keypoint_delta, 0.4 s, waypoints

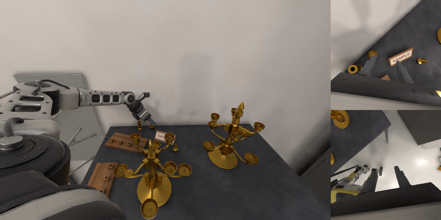R 418 189 -71, 7 98 18, 93 0 -37, 47. L -82 443 576, 45 84 30, 55 0 -83, 56. Base. Head 42 33. Camera 557, 0 54 84, 100 0 0

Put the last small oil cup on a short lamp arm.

R500500500 L494555545503495523489493512
